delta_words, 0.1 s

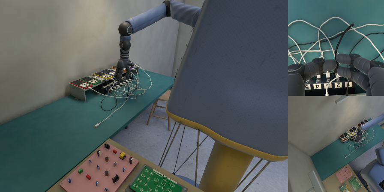R -131 496 1093, -6 100 -2, -60 -5 -79, 0, tips 0 -10 159, 15 10 160, -15 13 160. Base. Camera 629, 3 49 87, 100 -5 0

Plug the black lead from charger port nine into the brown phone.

R right 20 down 1 away 49 cw 5t500510493i500491495m500491495 B500500500
